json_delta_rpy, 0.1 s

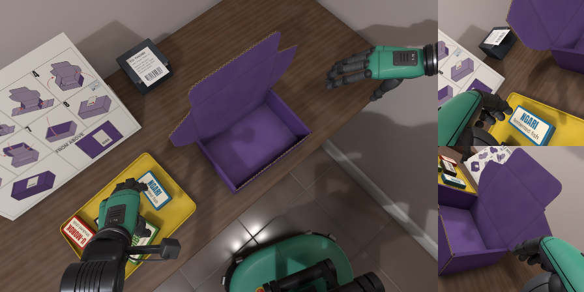R 559 -206 922, 14 23 -96, 49 83 27, 96, tips 15 -13 123, 21 106 124, 4 107 126, -12 107 122, -28 102 104. L 470 336 883, -1 -1 -100, -99 14 1, 83, tips 15 2 125, 21 -96 126, 4 -96 126, -13 -96 122, -27 -93 108. Base. Camera 375 174 1449, 30 -7 -95, -34 -94 -3

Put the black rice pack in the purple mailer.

{"left": {"position": {"x": 4.0, "y": 19.8, "z": -3.2}, "rotation": {"roll": 0.0, "pitch": 0.2, "yaw": 3.6}, "grip": 0.90}}
